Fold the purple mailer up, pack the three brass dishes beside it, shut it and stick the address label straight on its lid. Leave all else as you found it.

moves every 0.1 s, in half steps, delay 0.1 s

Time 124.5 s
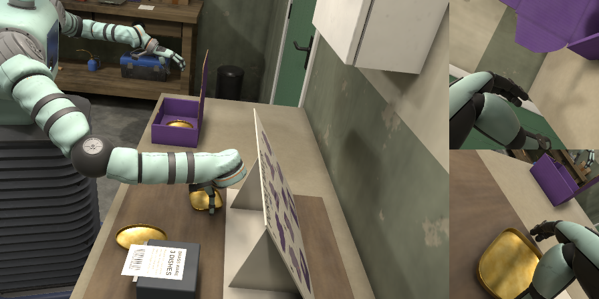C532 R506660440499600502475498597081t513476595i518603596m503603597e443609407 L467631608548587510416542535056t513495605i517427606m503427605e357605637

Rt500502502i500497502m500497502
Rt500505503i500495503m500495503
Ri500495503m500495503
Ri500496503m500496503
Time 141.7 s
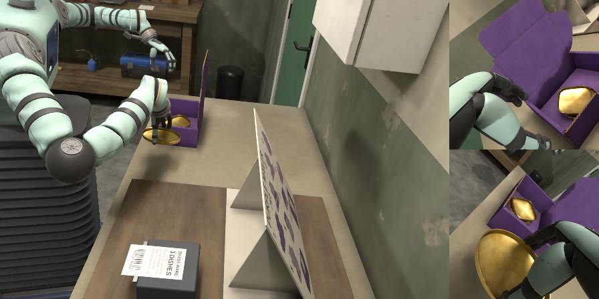C532 R469636494500600501526499596078t513490603i518583606m504580605e441607403 L457620575511596473408520533056t513495605i517427606m503427605e374592640

R498474645502512498500
R498476641502512498500e565514635
R496480614e543510616
R495482581
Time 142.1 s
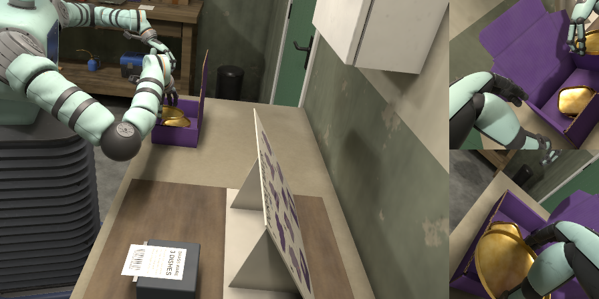C532 R469633520500600501533499594078t513490603i518583606m504580605e453609424 L457620575511596473408520533056t513495605i517427606m503427605e373592640

R497488542
R497494512
hold
hold
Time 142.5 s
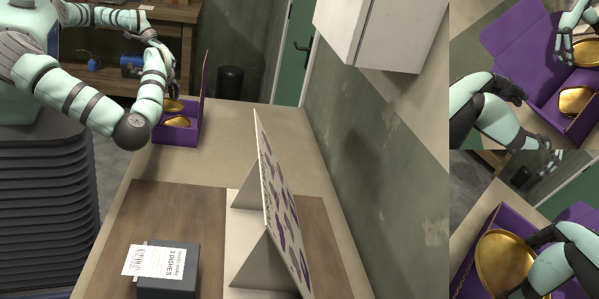C532 R468631529500600502534498594078t513490603i518583606m504580605e457609435 L457620575511596473408520533056t513495605i517427606m503427605e373592640

hold
hold
hold
L497496495
hold
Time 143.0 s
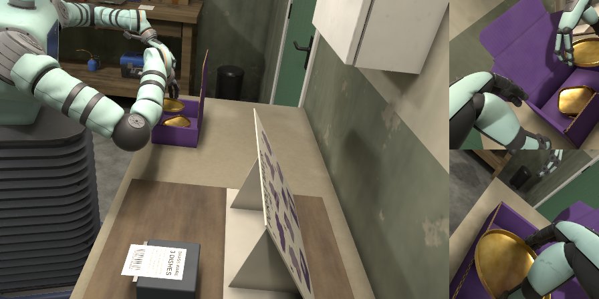C532 R469631529500600502534498594078t513490603i518583606m504580605e457609435 L457620575511596473408520533056t513495605i517427606m503427605e373592640

hold
hold
B500504497
B500514487
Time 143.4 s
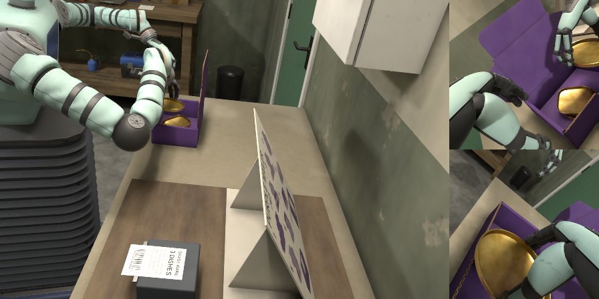C532 R469631528500600502534498594078t513490603i518583606m504580605e456609435 L457620575511596473408520534056t513495605i517427606m503427605e374592640

Rt500515503i499491502 B500529473
L496500509 B501542461
B502551454
B502555450
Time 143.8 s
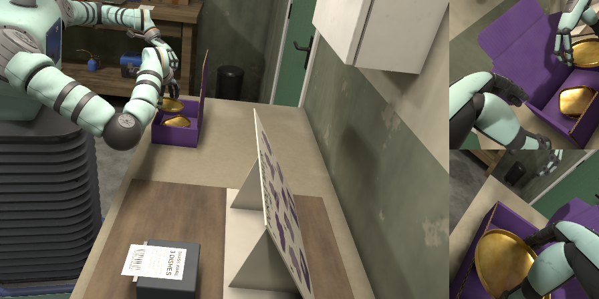C532 R468631530501600503541497591078t513490603i517582606m504579606e449609440 L460619577509596473411520540056t513495605i517427606m503427605e381592650

B501555451
B501549456
B501538464
B501525476
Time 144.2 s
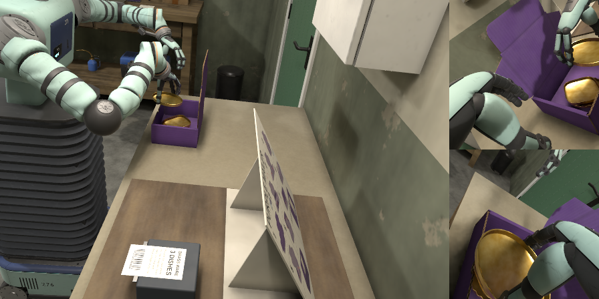C532 R467631540501600502554498584078t513490603i517582606m503579606e435609451 L466620588505596471418520553056t513495605i517427606m503427605e399592669

hold
hold
hold
hold
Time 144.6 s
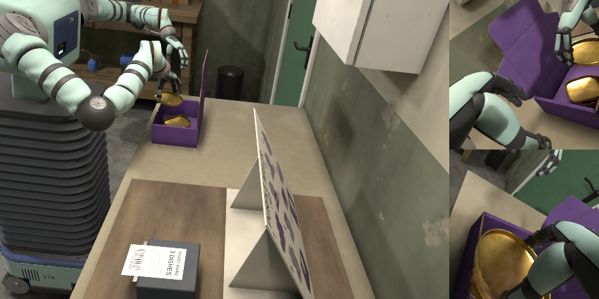C532 R467631540501600502557498582078t513490603i517582606m503579606e431609453 L469620588504596471420520556056t513495605i517427606m503427605e405592673

hold
hold
hold
hold
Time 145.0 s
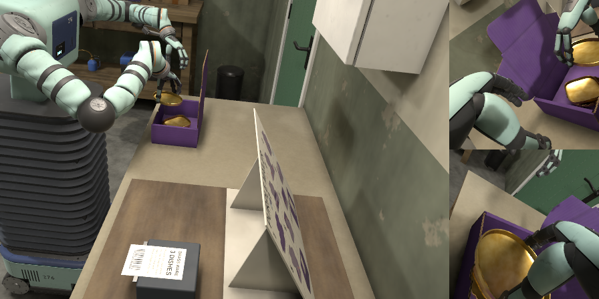C532 R467631541501600502557498582078t513490603i517582606m503579606e432609454 L468620588504596471420520556056t513495605i517427606m503427605e405592673

hold
hold
R522506497t499515503
R546522498
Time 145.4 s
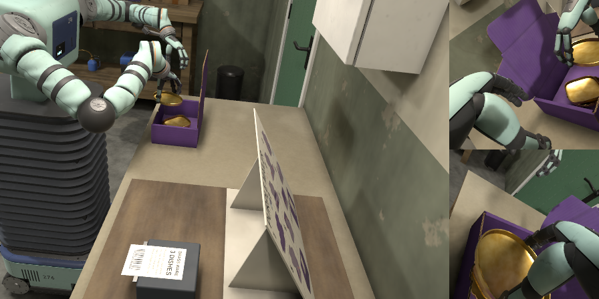C532 R467631540501600502557498582078t513490603i517582606m503579606e432609454 L468620588504596471420520556056t513495605i517427606m503427605e405592673

R548552495500502500500
R536578496
R518576497
R504560498
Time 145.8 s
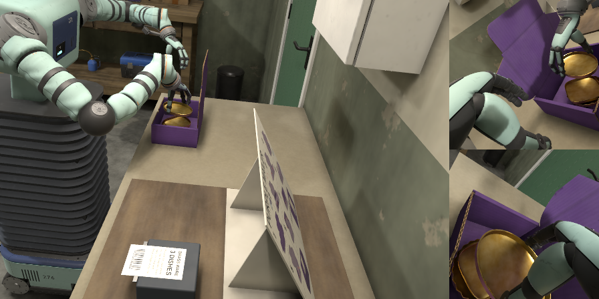C532 R477643540500600502558498582078t512490603i517582606m503579606e430614456 L469620588504596471420520556056t513495605i517427606m503427605e405592673

R498542498500500498500
R496526498
R496514498
R498506498
